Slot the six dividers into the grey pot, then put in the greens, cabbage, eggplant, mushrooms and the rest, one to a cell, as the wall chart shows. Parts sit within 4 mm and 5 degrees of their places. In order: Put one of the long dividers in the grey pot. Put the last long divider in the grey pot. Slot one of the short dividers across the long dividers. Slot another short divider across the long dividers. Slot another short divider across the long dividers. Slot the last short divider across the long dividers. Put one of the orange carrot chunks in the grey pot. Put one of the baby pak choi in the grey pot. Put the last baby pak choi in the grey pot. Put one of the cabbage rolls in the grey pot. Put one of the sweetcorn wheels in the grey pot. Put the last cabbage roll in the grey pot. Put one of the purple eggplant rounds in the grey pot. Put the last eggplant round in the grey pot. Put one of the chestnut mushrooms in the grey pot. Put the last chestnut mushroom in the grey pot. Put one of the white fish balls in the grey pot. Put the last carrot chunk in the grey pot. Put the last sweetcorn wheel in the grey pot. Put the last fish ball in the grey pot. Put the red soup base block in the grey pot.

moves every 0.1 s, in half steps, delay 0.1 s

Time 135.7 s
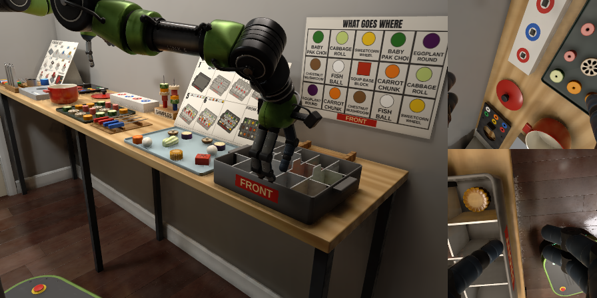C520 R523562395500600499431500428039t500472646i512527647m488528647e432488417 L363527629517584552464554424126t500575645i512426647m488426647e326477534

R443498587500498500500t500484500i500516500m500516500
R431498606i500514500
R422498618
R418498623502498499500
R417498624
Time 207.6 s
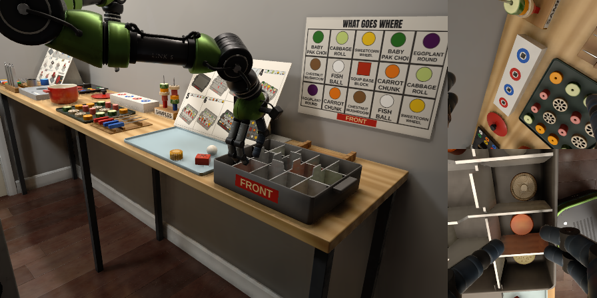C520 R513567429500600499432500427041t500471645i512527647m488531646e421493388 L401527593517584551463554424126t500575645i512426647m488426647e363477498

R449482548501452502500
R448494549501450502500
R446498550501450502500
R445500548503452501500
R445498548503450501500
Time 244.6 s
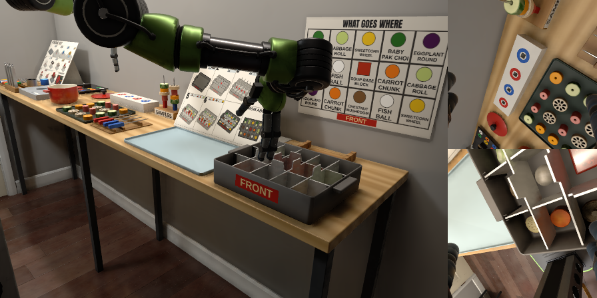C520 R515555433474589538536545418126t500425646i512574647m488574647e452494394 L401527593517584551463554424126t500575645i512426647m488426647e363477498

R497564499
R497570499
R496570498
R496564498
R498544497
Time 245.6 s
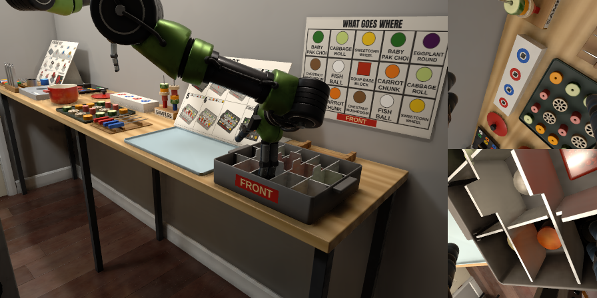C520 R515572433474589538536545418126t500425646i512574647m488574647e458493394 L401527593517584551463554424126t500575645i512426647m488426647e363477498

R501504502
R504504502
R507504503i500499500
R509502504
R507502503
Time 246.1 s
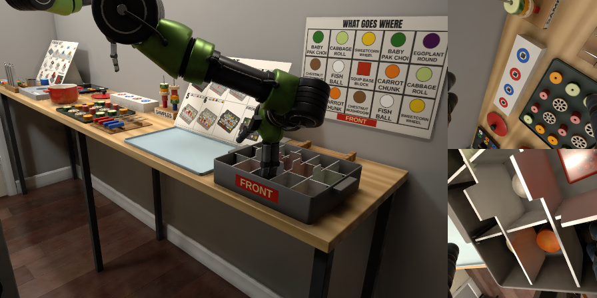C520 R516573433475590537536544418126t500425646i512574646m488574647e459493395 L401527593517584551463554424126t500575645i512426647m488426647e363477498

hold
R500498500m500500499
R498496501
R497492502
R495484503503500501500
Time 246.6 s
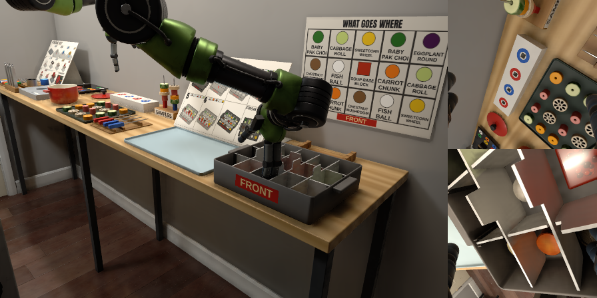C520 R517573434475589537536544418126t500425646i512574646m488573646e460492395 L401527593517584551463554424126t500575645i512426647m488426647e363477498

R494470501
R494452501
R496434500m500500501
R497422499
R497426499
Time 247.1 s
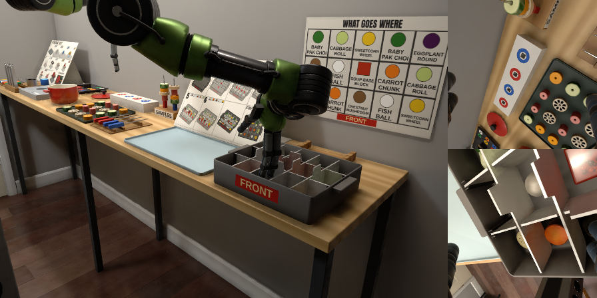C520 R516565434475589538536545418126t500425646i512574646m488574646e456493395 L401527593517584551463554424126t500575645i512426647m488426647e363477498

R499438498
R499460498
hold
hold
hold
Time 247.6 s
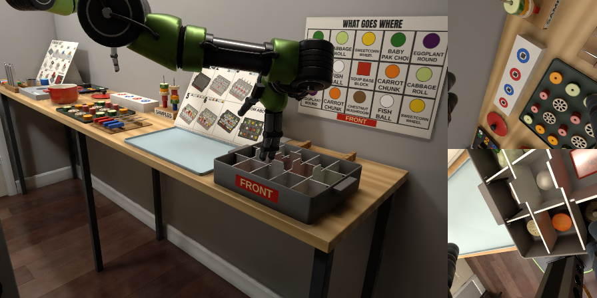C520 R516556434474589538536545418126t500425646i512574646m488574647e453494394 L401527593517584551463554424126t500575645i512426647m488426647e363477498

hold
R506500491499500498500
R515502482499500494500
R528504469495500489500
R534504460493500485500
R536504459493500485500
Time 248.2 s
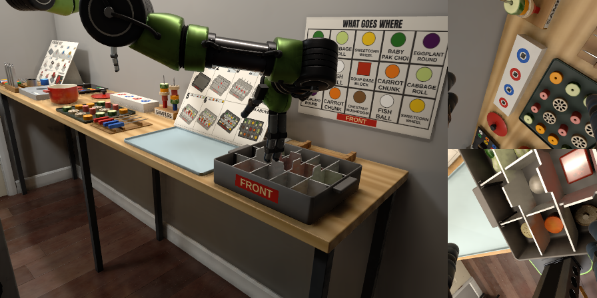C520 R519556431477590537537543418126t500425646i512574646m488574647e454494394 L401527593517584551463554424126t500575645i512426647m488426647e363477498

R530502465493500488500
R519500477
R509500488
hold
hold
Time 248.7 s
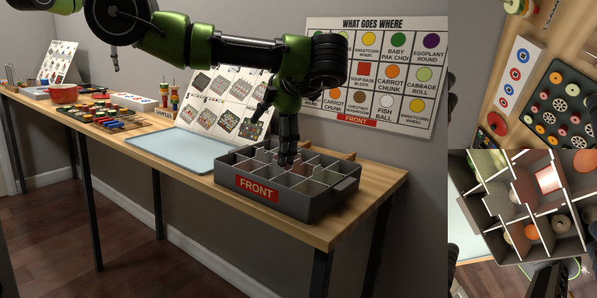C520 R524557426483593534540538416126t500425646i512574646m488574647e456493393 L401527593517584551463554424126t500575645i512426647m488426647e363477498

hold
hold
hold
R497498499
R496498500
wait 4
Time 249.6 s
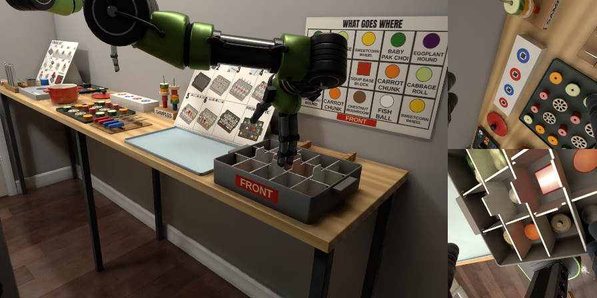C520 R524557426483593533540538416126t500425646i512574646m488574647e456493393 L401527593517584551463554424126t500575645i512426647m488426647e363477498

R499518498
R499536498502500499500
R499554498
R499562498501500497500
R499560498
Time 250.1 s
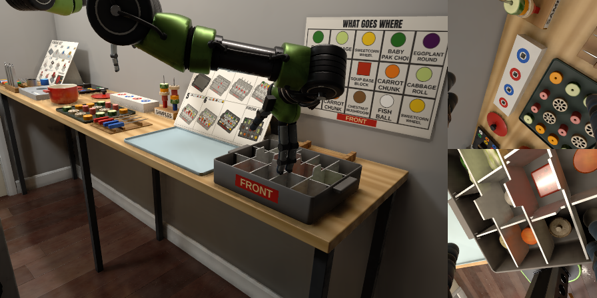C520 R524562426483592534540538417126t500425646i512574646m488574647e457493393 L401527593517584551463554424126t500575645i512426647m488426647e363477498

R497552499
R497536502
R493520504
R494510506
R495508503
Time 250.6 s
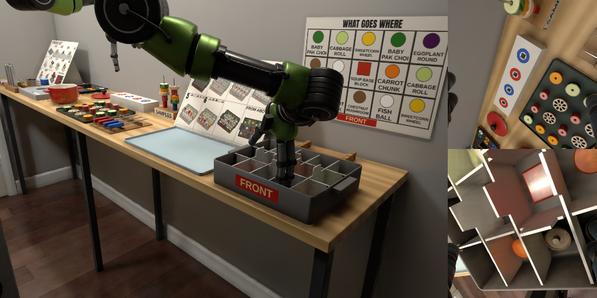C520 R524571426484593534540538417126t500425646i512574646m488574647e460492393 L401527593517584551463554424126t500575645i512426647m488426647e363477498

R497506502
hold
R499504498
R501504497i500501500
R502504496m500500499
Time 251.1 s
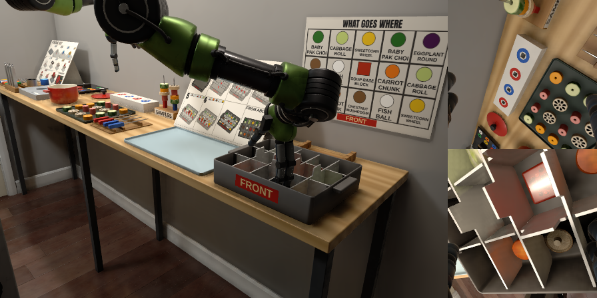C520 R524572427485593533541537416126t500425646i512573647m488574647e460492394 L401527593517584551463554424126t500575645i512426647m488426647e363477498

R504502495m500501499
hold
Ri500503499
R499500498
R499496498i500504499m500503499
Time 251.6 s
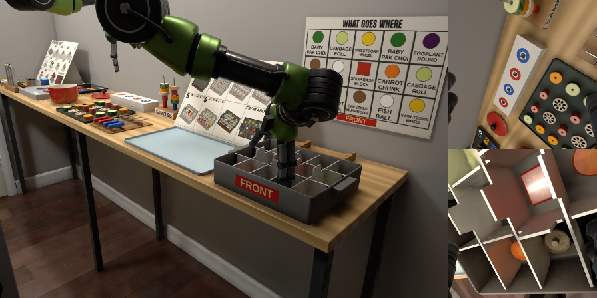C520 R524572426485593533541536416126t500425646i512572647m488572647e461492394 L401527593517584551463554424126t500575645i512426647m488426647e363477498

R501492497
R501486497i500504499
R501462497i500502499
R501436497i500499500m500499501
R499420498
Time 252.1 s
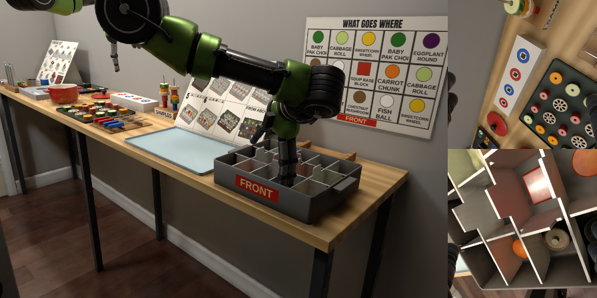C520 R525569426484593534540537416126t500425646i512576646m488575646e460492393 L401527593517584551463554424126t500575645i512426647m488426647e363477498

R496420498i500498500
R497442499i500499500m500499500
R497468499
hold
hold
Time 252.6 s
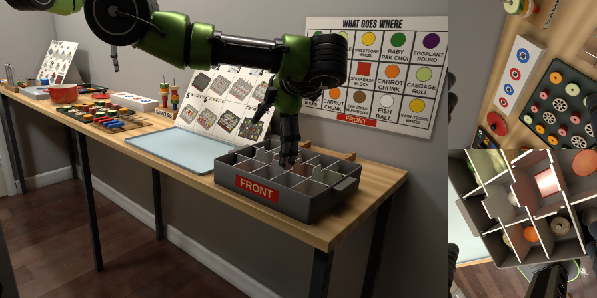C520 R525557426484593534540537416126t500425646i512574647m488573647e456493393 L401527593517584551463554424126t500575645i512426647m488426647e363477498

hold
R509504495493498497500
R519508488486496492500
R538516481474492485500
R553518475467490480500
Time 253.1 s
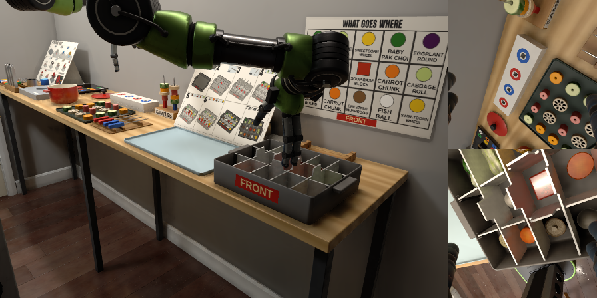C520 R526558425486594530542533415126t500425646i512574647m488574647e457493394 L401527593517584551463554424126t500575645i512426647m488426647e363477498

R564518470460488477500
R569514467459486476500
R571508466458484474500
R573502467457484472500
R574494468459484471500
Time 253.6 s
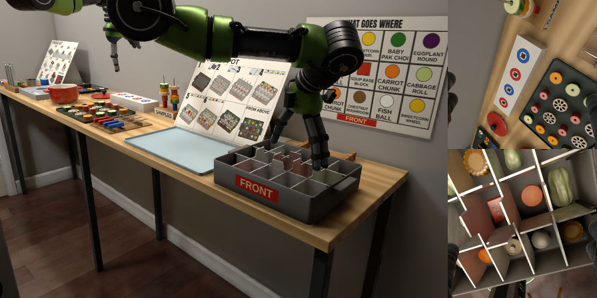C520 R539561419499600504553504415126t500425646i512574647m488574647e464491395 L401527593517584551463554424126t500575645i512426647m488426647e363477498

R575488470459484471500
R578480473460484473500
R577476476462484472500
R567474480466484476500
R553476484474486481500
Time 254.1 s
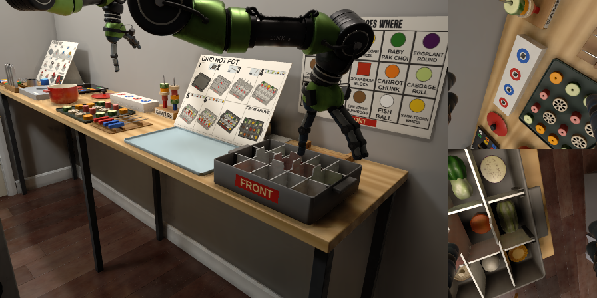C520 R555559413519596477559471425126t500425646i512574647m488574647e470489398 L401527593517584551463554424126t500575645i512426647m488426647e363477498

R534482491483492487500
hold
hold
hold
hold
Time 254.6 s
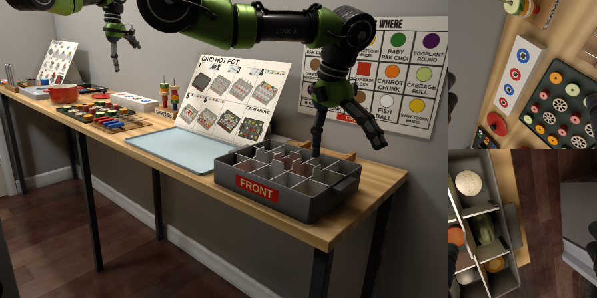C520 R562556411526591469560460431126t500425646i512574647m488574647e473488400 L401527593517584551463554424126t500575645i512426647m488426647e363477498

R497518499
R499538498
R500554500
R500560500
R501558502
R503552501
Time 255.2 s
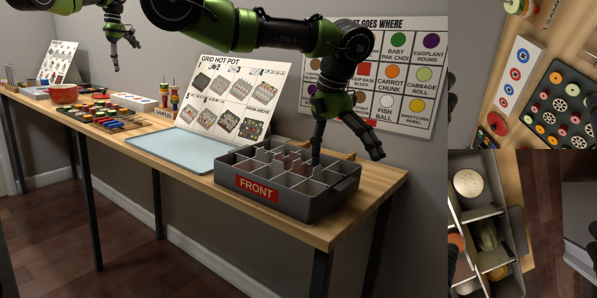C520 R562563411526591469560459431126t500425646i512574647m488574647e474487400 L401527593517584551463554424126t500575645i512426647m488426647e363477498

R504538500
R506526499
R506516499
R502510499
R500508500
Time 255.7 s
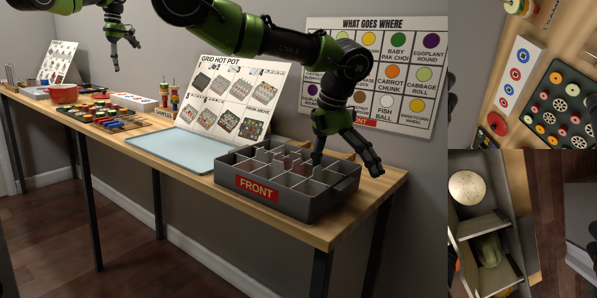C520 R563572411526591469560459431126t500425646i512574647m488574647e478485401 L401527593517584551463554424126t500575645i512426647m488426647e363477498

R497506499
R494504499
R489504497
R486502497
R486502497
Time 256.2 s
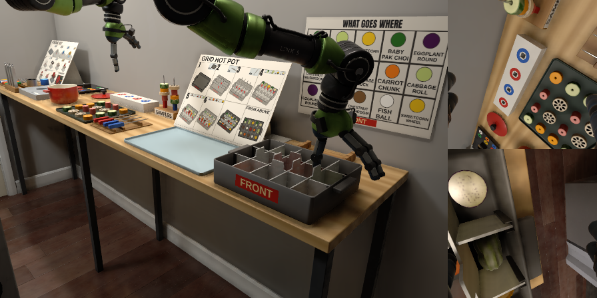C520 R563572411526592470560460431126t500425646i512574647m488574647e479485401 L401527592517584551463554424126t500575645i512426647m488426647e363477498

Rt500499499
hold
R493498497
R492494495
R483490484
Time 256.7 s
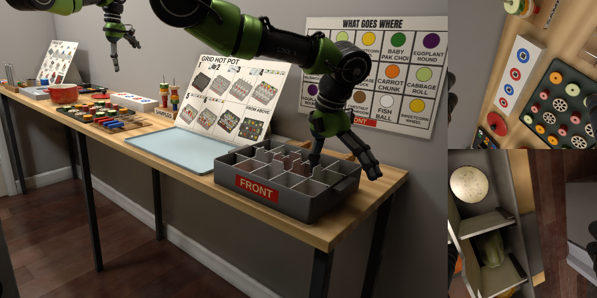C520 R562573411526592470560460430126t500425645i512574647m488574647e477486401 L401527593517584551463554424126t500575645i512426647m488426647e363477498

R474486474499498498500
R467488462
R463492459
R474496469
hold
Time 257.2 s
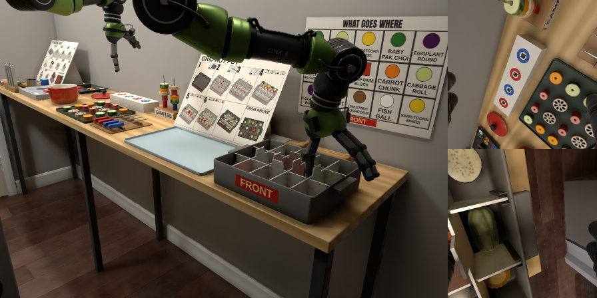C520 R558571406527591470560460431126t500425645i512574647m488574647e471489399 L401527593517584551463554424126t500575645i512426647m488426647e363477498

hold
hold
hold
hold
R495500496
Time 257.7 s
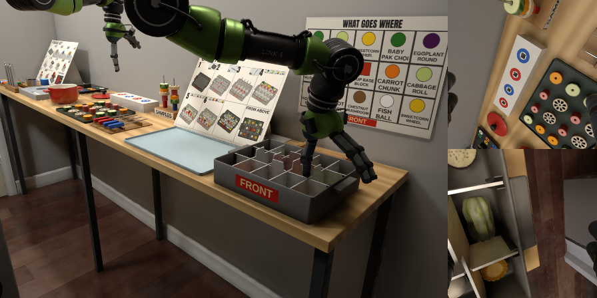C520 R556571404527591469560459431126t500425645i512574647m488574647e469490398 L401527593517584551463554424126t500575645i512426647m488426647e363477498

R495504491500502500500
R495506491
R497508495
R499506498
R499506498
